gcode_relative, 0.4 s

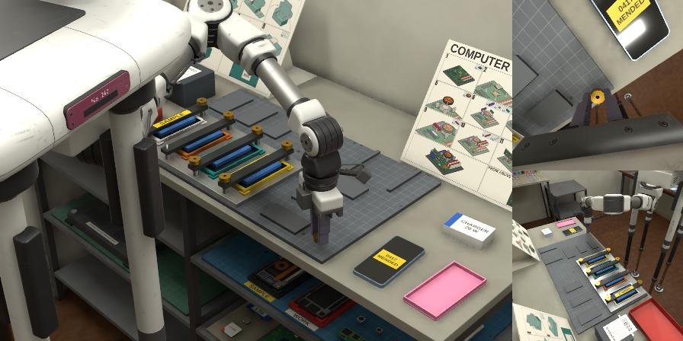R 465 -318 901, 0 -1 -100, -65 -76 1, 23. Base. Camera -774 -891 1929, 73 42 -54, 49 -87 -2

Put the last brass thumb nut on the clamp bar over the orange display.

G91 G1 X13.7 Y47.9 Z46.1 A0.3 B0.2 C4.4 S16.5
